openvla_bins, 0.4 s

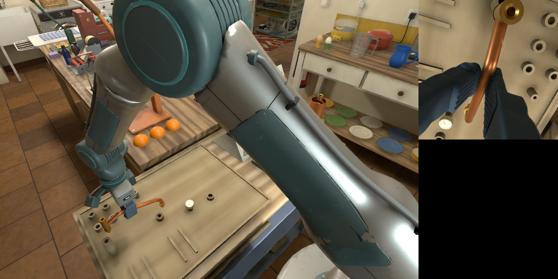R -237 203 682, 0 74 67, -65 -51 56, 11. Base. Camera 738, -3 -75 -66

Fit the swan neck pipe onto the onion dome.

179 78 139 128 128 128 0 128 128 128
